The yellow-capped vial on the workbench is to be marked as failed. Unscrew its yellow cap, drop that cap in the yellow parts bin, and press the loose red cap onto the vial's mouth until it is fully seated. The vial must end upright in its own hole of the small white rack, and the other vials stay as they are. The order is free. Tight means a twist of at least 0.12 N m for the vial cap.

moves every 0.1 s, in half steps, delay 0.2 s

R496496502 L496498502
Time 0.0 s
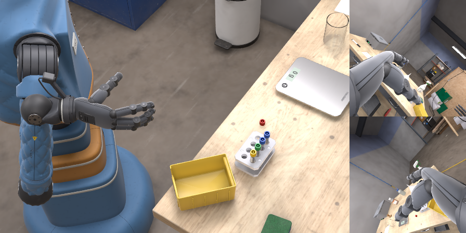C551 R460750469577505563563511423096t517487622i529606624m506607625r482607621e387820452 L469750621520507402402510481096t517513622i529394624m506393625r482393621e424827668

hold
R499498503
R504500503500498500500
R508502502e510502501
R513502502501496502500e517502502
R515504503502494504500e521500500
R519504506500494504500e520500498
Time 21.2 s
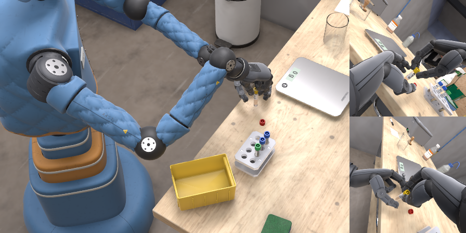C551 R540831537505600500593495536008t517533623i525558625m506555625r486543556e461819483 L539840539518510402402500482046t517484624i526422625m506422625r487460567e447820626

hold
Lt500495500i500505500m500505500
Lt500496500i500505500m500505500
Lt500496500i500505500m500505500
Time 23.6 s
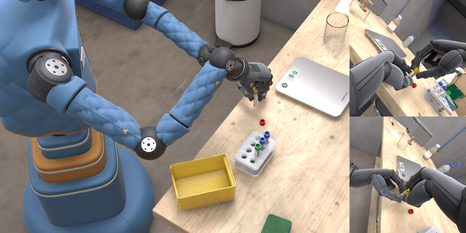C551 R540831537505600500593495536007t517533623i525558624m506555624r486543556e461819483 L539840539518510402402500482009t517466623i525441625m506440625r487460560e447820626

Rt500499500i500501500m500501500 Lr500499499
Rt500499500i500502500m500502500
Rt500499500i500502500m500502500
Rt500498500i500503500m500503500
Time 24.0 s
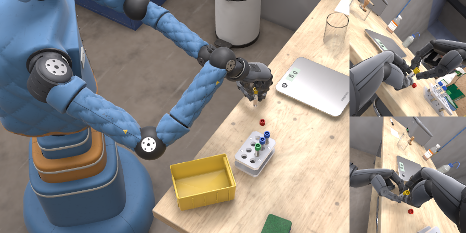C551 R540831537505600500593495536011t517530624i525559625m506556625r486543556e461819483 L539840539518510402402500482009t517466623i525441625m506440625r487458557e447820626

Rt500492500i501508500m500514500r500498504
Rt500488500i501512500m500516500r500499505
Rt500492500r500499505
Rt500497500i501506500r500499506
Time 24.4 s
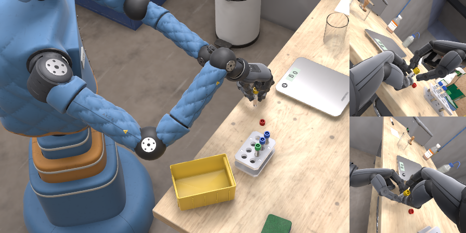C551 R540832537505600500593495536024t517525624i525566625m506565625r487542558e461819483 L539840539518510402402500482009t517467623i525441625m506440624r487458557e447820626

Ri500504500
Ri500503500r500499504
Ri500503500
hold
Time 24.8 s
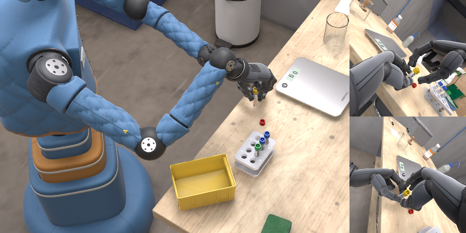C551 R540832537505600500593495536038t517520624i526574624m506574625r487540566e461819483 L539840539518510402402500482009t517467623i525441625m506441624r487458557e447820626

hold
R496480502i500500501
R496464502501502497500
R494462501502504492500i500498500
R489474501504508486500
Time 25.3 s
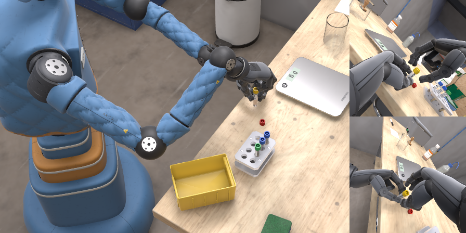C551 R540829537505600500593495536039t517520624i526576625m506574625r487540566e462818483 L539840539518510402402500482009t517467623i525441625m506441624r487458557e447820626

R486494499506512481500
R484508500505516477500
R484514500505516472500
R485516501507516471500
